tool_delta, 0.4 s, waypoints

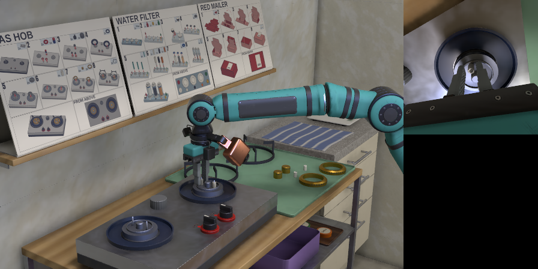R -3 710 1702, 0 100 0, 70 0 71, 22. Camera 831, 0 31 95, 100 0 0

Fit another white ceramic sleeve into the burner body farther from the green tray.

R500501490500500500500
